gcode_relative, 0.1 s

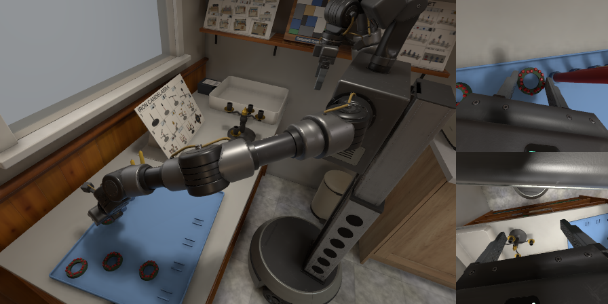R 210 15 462, 0 0 -100, -26 97 0, 110. L 633 663 57, 50 -3 -86, -7 -100 0, 54. Base. Camera 73 863 766, 37 -67 -64, -84 -54 8

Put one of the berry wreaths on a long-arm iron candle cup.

T2 G91 G1 X-6.5 Y-19.6 Z9.6 A0.1 B-0.1 C-1.7 S45.4
